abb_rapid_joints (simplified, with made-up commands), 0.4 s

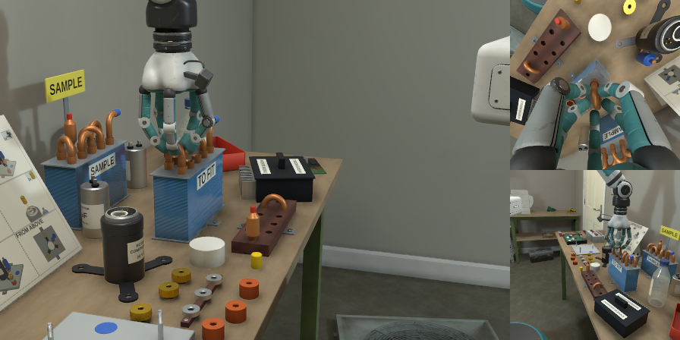R joints -8 47 89 -2 44 -2, 649 80 161, 0 -2 -100, 98 19 -1, 33, tips 0 -26 146, 21 -7 146, 11 15 147, -18 23 146, -14 -5 146. Torso joints 759. Base. Camera 22 862 414, 50 -82 -29, -85 -52 1
MoveAbsJ [-8.2,47.0,89.0,-1.6,44.2,-1.9], v10, fine, tool0;
g_MoveTo 32.7;
Set_thumb [0.0,-25.8,145.6];
Set_index [20.7,-6.7,146.1];
Set_middle [11.4,14.6,146.6];
Set_ring [-17.6,22.9,146.3];
Set_little [-14.2,-5.2,145.9];
Set_torso [759.5];
Set_base [0.0,0.0,0.0];

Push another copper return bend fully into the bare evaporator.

MoveAbsJ [-8.0,45.3,89.2,-0.9,45.5,-6.8], v50, fine, tool0;
g_MoveTo 24.2;
Set_thumb [0.0,-21.7,146.5];
Set_index [16.1,-5.2,146.5];
Set_middle [7.5,10.2,146.8];
Set_ring [-14.9,20.2,146.3];
Set_little [-10.7,-3.2,146.2];
Set_base [-0.1,0.0,0.0];
